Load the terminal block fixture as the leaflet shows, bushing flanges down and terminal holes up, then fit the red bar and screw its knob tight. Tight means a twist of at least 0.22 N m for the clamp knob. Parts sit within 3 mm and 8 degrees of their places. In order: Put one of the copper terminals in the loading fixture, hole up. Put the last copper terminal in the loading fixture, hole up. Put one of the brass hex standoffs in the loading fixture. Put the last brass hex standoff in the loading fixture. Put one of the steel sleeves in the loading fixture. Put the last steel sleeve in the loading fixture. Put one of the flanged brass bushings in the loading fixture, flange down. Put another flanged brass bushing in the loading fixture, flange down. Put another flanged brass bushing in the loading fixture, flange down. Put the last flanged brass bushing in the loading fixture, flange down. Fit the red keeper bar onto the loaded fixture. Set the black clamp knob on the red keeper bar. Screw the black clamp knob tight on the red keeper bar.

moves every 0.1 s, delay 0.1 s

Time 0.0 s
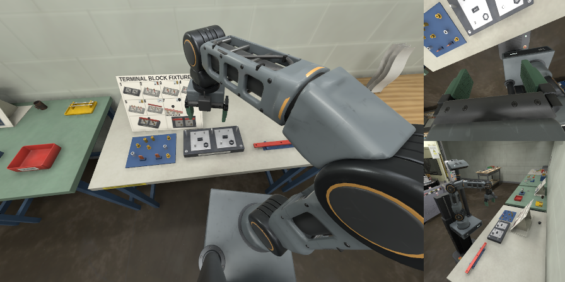C557 R497583334500600500599500487094e543532262

hold
B498500504
B493500516
B487500532
B481499548
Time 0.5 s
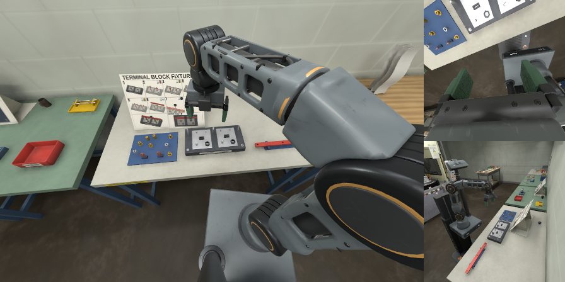C557 R497583334500600500599500488094e543532262

R499500499 B476499560
B472498568
B470498572
B470498572
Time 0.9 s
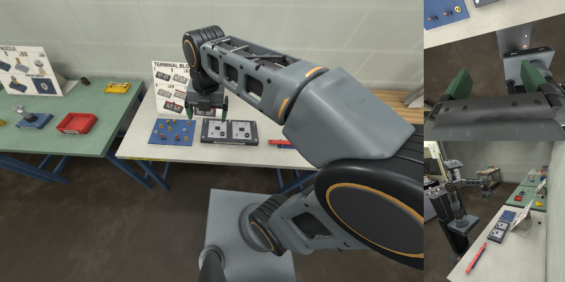C557 R497583333500600500599500487094e543532262

B472498566
B475498561
B479499551
B485499535
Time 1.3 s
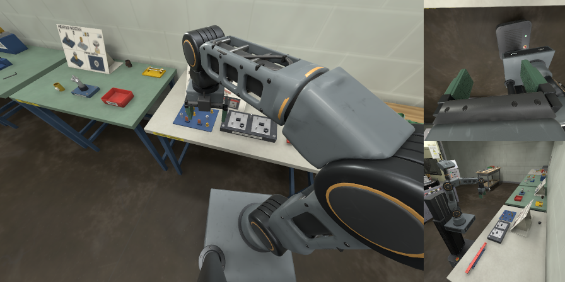C556 R497583334500600500599500487094e544532262

B491499520
R501500501 B499500509
R501500501 B512500505
B528500509
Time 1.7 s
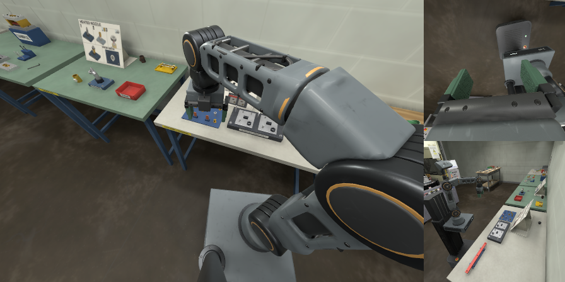C556 R497583334500600500599500488094e544532263

B542500515
B551501521
B555501523
B553501521
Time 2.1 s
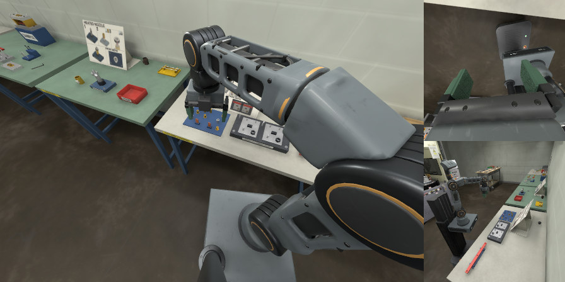C557 R497583334500600500599500488094e543532262

B547501516
B535500513
B519500506
hold
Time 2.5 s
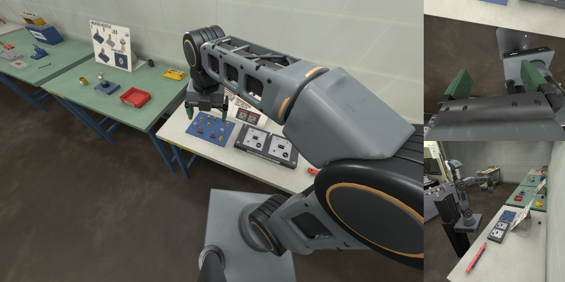C557 R497583333500600500599500487094e543532261

hold
hold
hold
hold
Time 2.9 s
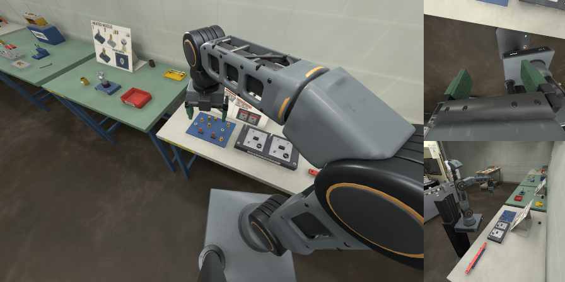C557 R497583333500600500599500487094e543532262

R500502501500500500460 B500500500
R501511509500502500460
R503522518500505500460
R504536528500507500460
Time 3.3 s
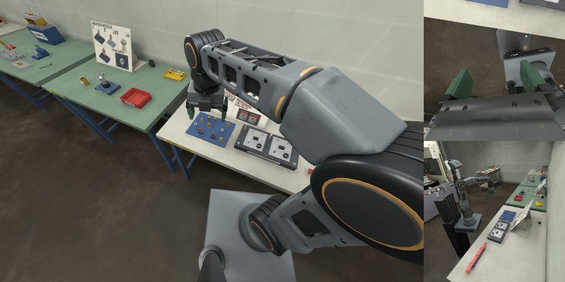C557 R498588337500600500599500484083e542532265

R505545535500509500460
R506551539500510500460
R506551539501510500465
R506552539501510500500
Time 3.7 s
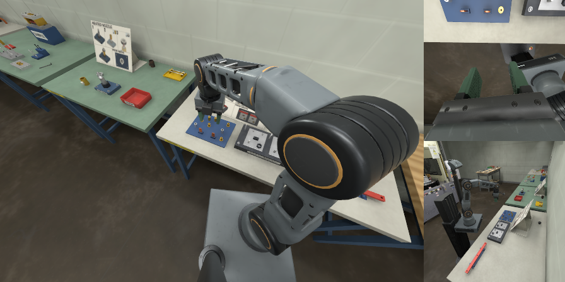C557 R500609353500600500596500471047e536535279

R506552539501511500500
R505551536501510500500
R504549529501509500500
R503546520501506500500
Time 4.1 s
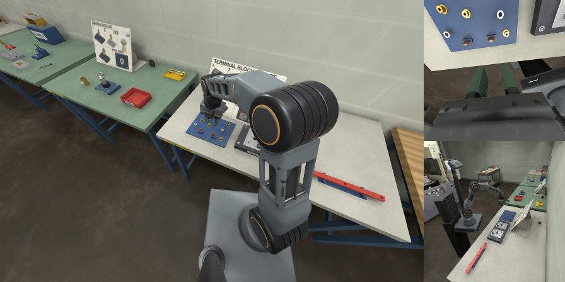C557 R503631367500600500590500457030e530543296

R502541512
R501535506
R500528503
R500516501
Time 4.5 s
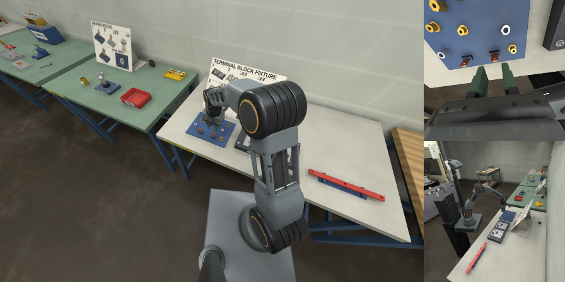C557 R503646371500600500589500455030e528548305

R500505500
hold
hold
hold
R500509498
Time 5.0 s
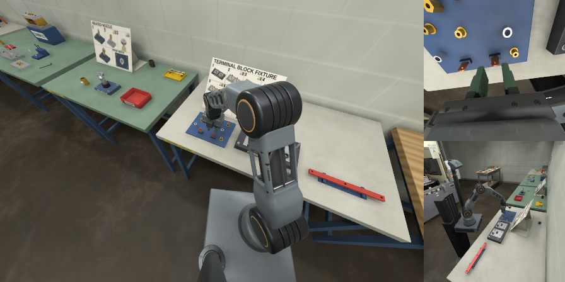C557 R503648371500600501589500455030e528549305

R500519497
R500523497
R500520499
R500519499
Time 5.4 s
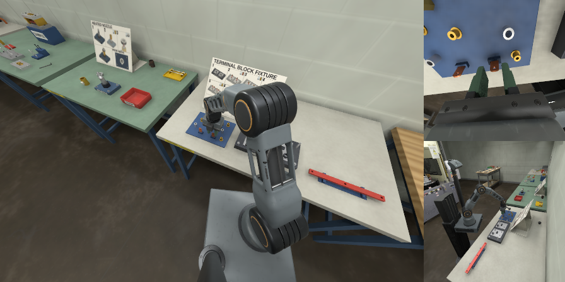C557 R503655370500600500589500455030e526551308

R500516500
R500510500
hold
hold
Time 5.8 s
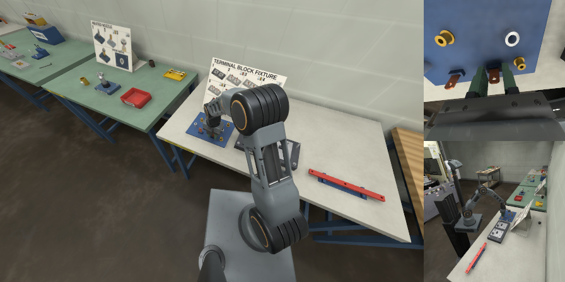C557 R503661370500600501589500455030e526553310

R500500500500500500470
hold
hold
hold
hold
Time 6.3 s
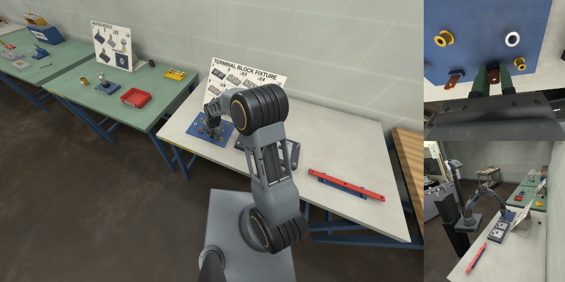C557 R503661370500600501589500455018e525553310

hold
hold
hold
R500488500
R501474499
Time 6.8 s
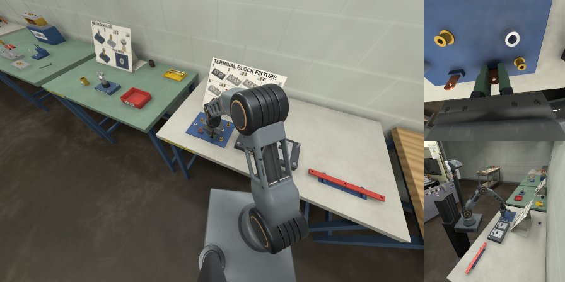C557 R503659369500600501589500455017e526553309

R505460498
R513454498
R530462496
R546476493
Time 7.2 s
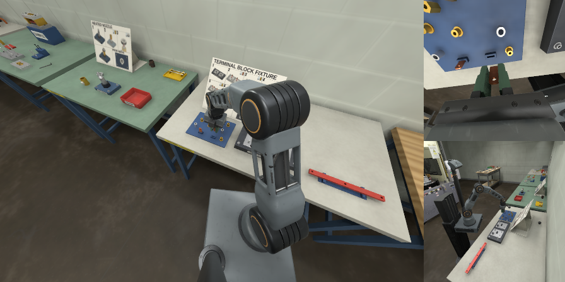C557 R510642369500600501589501455017e532545301

R555489492
R558497492500500500500
R558501491
R559501491
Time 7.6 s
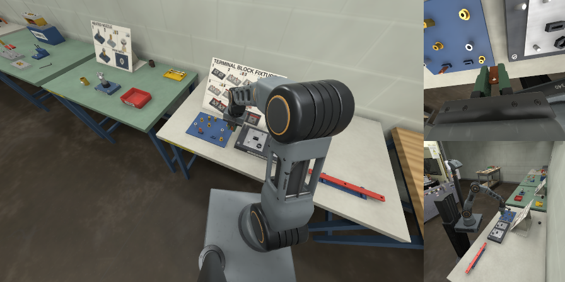C557 R534639365499600501589501455017e541540295

R559500491
R556502492
R546508494
R532515496
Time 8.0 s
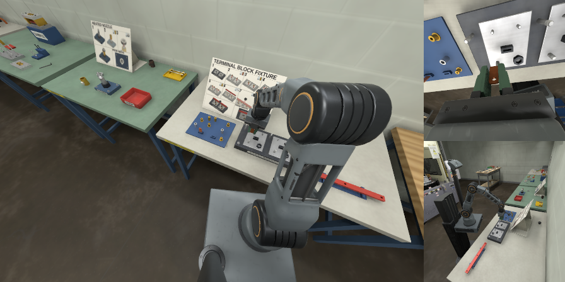C557 R556640361499600501589501455017e548539293

R517520498
R506521499
R501513500
hold
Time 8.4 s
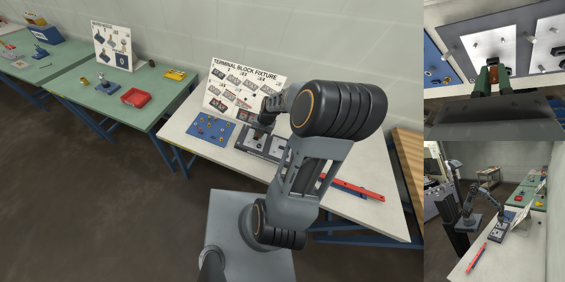C557 R561648360500600501589500455017e551542297

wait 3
R500500500
hold
hold
R500501500
R499502501
R498504501
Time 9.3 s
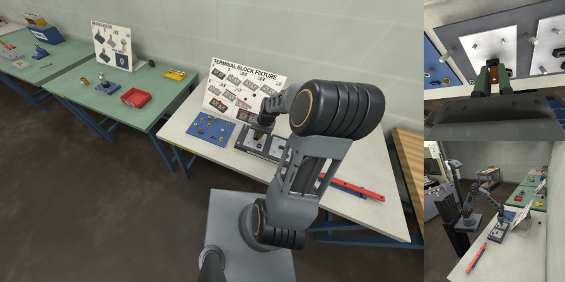C557 R561648360500600501589501455017e551542297

R499504501
R500505501
R500505500
R500505500
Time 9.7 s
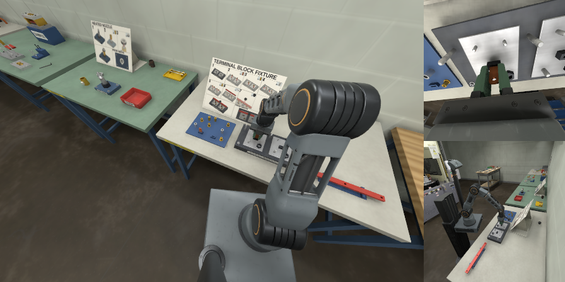C557 R561650361500600501589501455017e551543298

R500504500
R500504500
R500504500
R500503500
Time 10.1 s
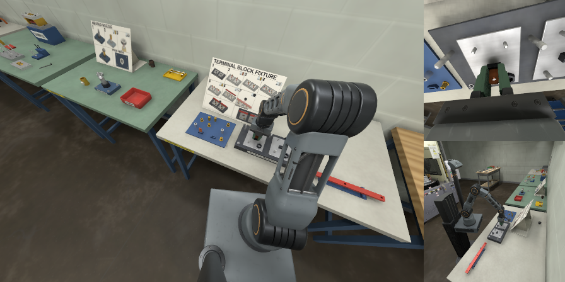C557 R561652361500600501589501455017e551543300

R500502500
hold
hold
R500500500500500500515
R500500500500500500513
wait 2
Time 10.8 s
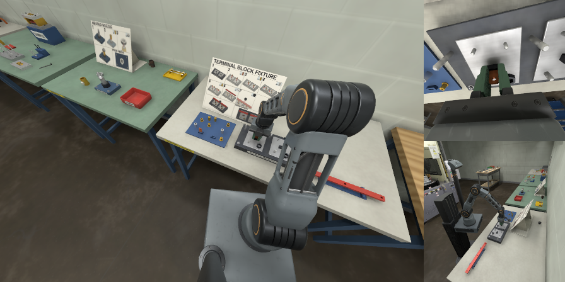C557 R560653361500600501589500455017e551543300

hold
hold
R500498500
R500487500
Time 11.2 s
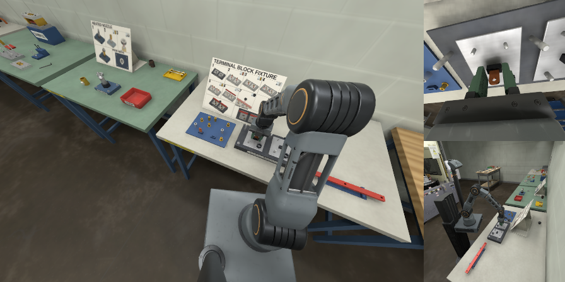C557 R560653361500600501589501455030e551543300

R496475501
R479472504
R461477509
R448488512
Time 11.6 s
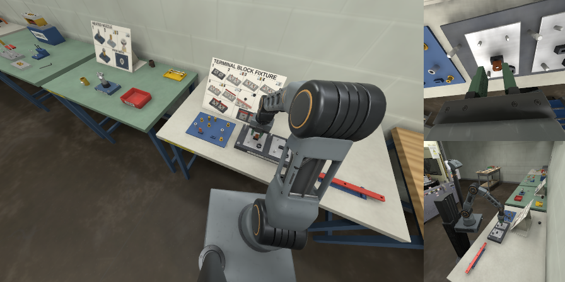C556 R554643362500600501589501455030e547540295

R441496513
R439501514
R438502514
R439503514500499501500
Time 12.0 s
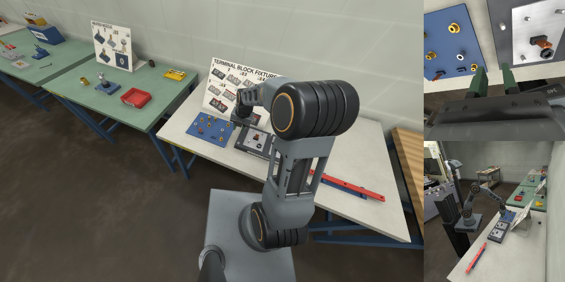C557 R530641368500600501589500455030e538543299

R439502514
R439502514
R439503514
R443506513
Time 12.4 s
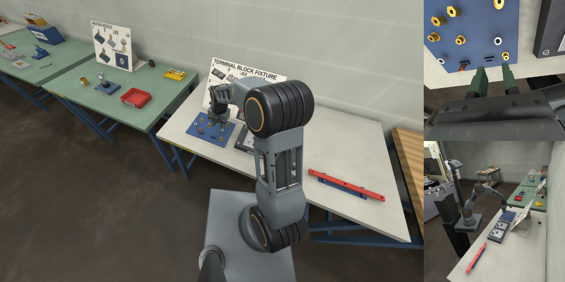C557 R503642374500600501590500456030e527550306

R450511511
R469518507
R487521504
R497515502
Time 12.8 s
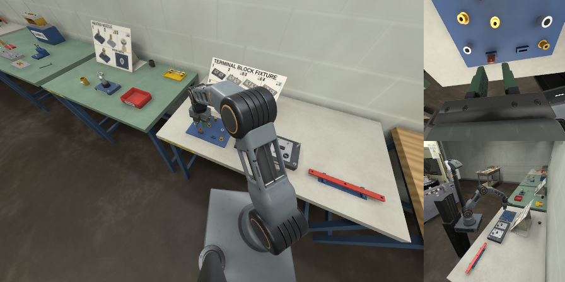C557 R486648378500600500590500456030e519557312

hold
hold
hold
hold
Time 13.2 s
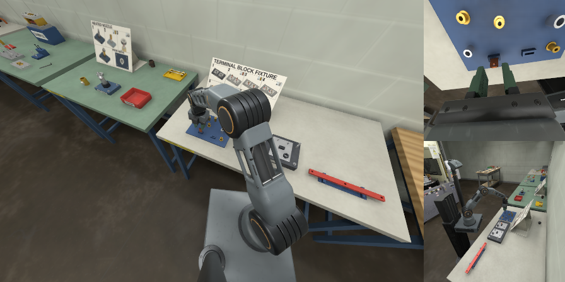C557 R485650379499600501590501456030e519558312

R500507500500501500500
R500514500500502500500
R500518500500502500500
R500517499
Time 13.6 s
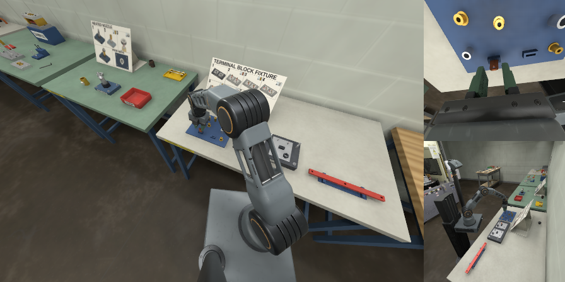C557 R486654379499600501589501454030e518560314

R500516499
R500514500
R500509500
hold
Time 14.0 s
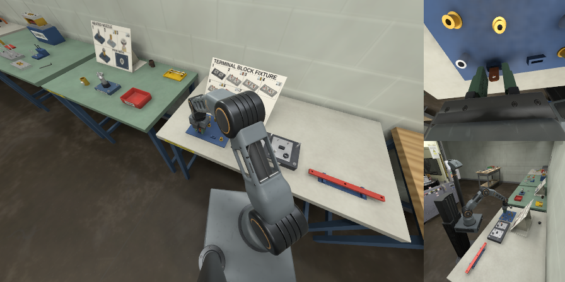C557 R485661378499600501589501454030e517562315

hold
R500500500500500500470
hold
hold
hold
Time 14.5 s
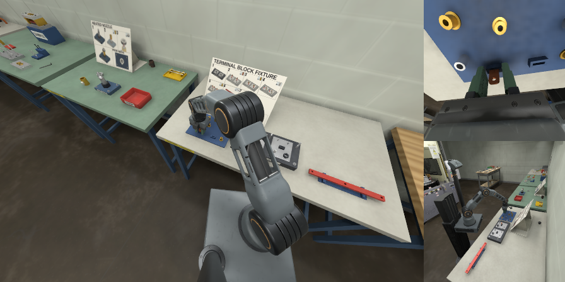C557 R485661378499600501589501454027e517562315

hold
hold
hold
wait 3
R500486500
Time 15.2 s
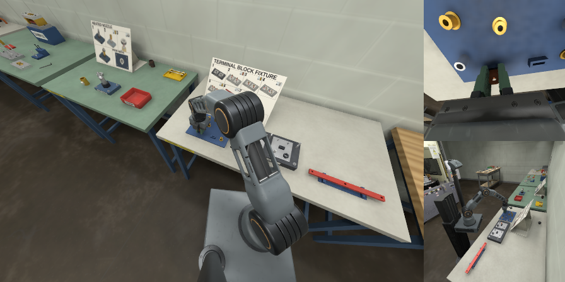C557 R485661378499600501589501454017e517562315

R502470500
R508454497
R518450494
R536463489
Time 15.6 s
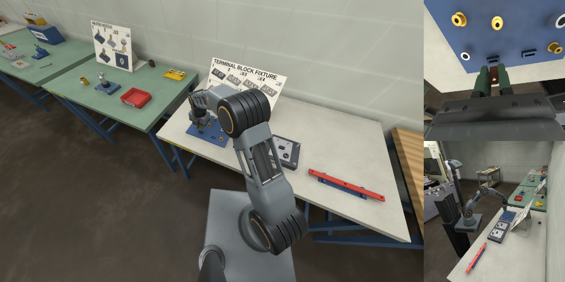C557 R488646378499600501589501454017e522554309

R552481484
R561493482
R563498481
R563501481
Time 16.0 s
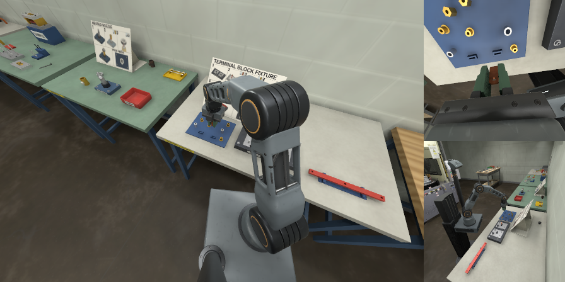C557 R509638371499600501589502454017e533544300

R564501481
R564501481
R564501481499499499500
R563501482
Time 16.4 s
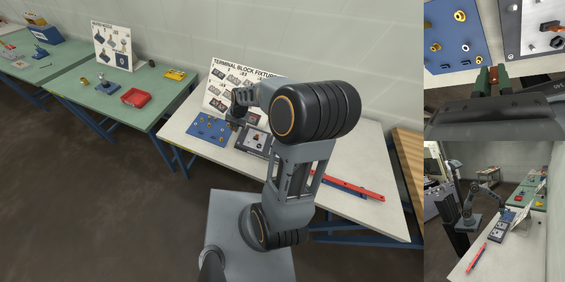C557 R537639362499600501589501454017e543539292

R563500481
R564500481
R565501481
R564501481
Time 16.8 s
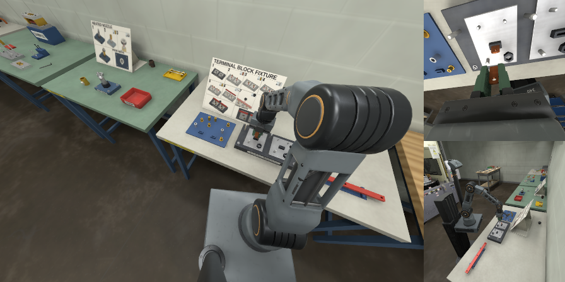C557 R563639354499600500589501454017e551537287

R561502481
R552506484
R541513488500499499500
R524519494
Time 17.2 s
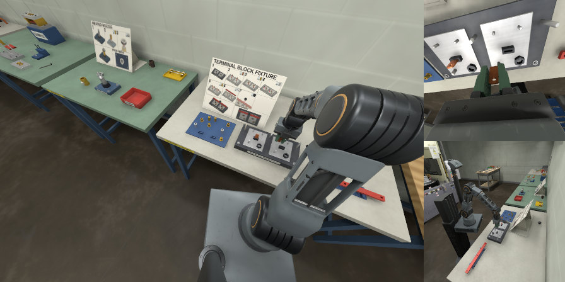C557 R587640346499600501589501454017e558538287

R510522498
R502515500
R500506500
hold
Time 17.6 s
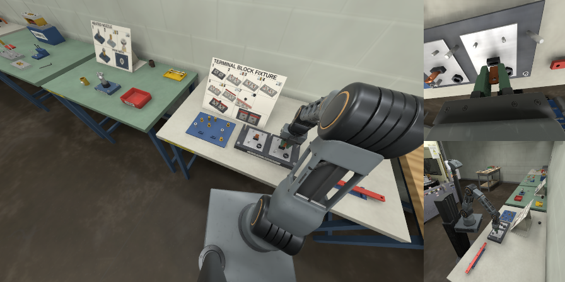C557 R591647345500600500589500455017e561540290

hold
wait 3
R500501501
R500503502
R500504502
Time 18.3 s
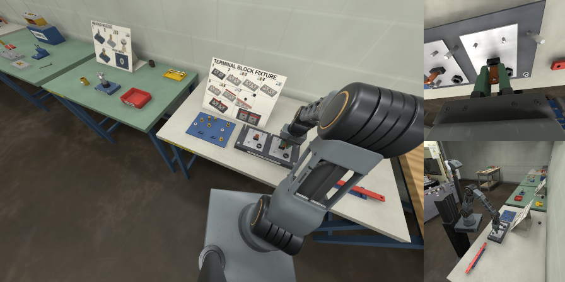C557 R591648345500600501589500455017e561540291

R500505501
R500505500
R500505500
R500504500
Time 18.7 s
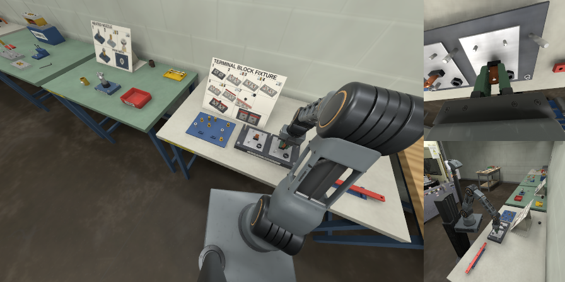C557 R591650346500600501589500455017e562541292

R500504500
R500504500
R500505500
R500504500
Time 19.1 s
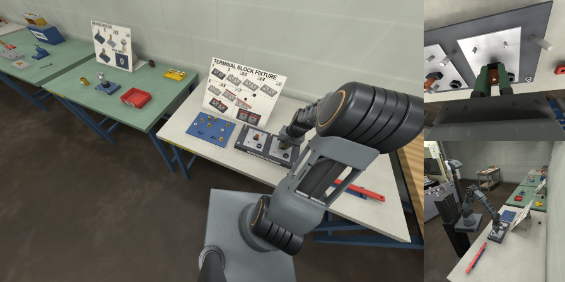C557 R591652346500600501589500455017e562542293

hold
hold
R500500500500500500514
R500500500500500500513
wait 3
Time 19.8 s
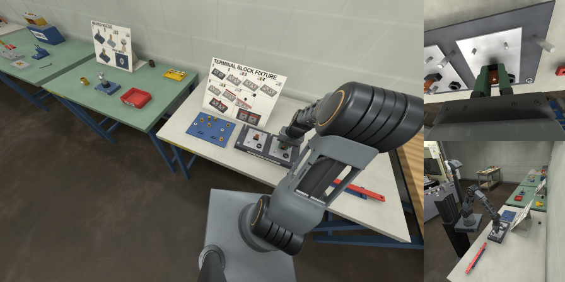C557 R591653346500600501589500455019e562542293

hold
hold
hold
R500494500
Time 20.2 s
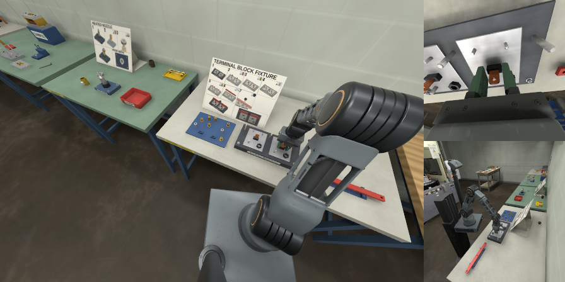C557 R591653346500600501589500455030e562542293

R499480500
R490472506
R471474517500499500500
R455483528500498500500
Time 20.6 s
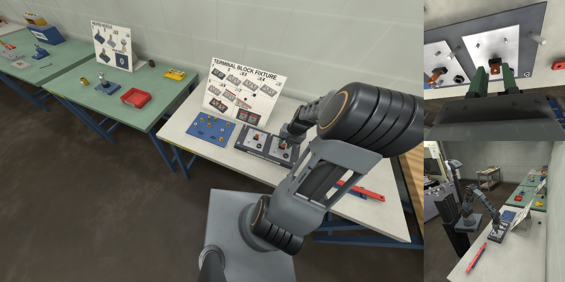C556 R588644348500600501589500455030e558539289

R447493532500497500500
R444500534500497501500
R443503534500497501500
R442503535500497500500
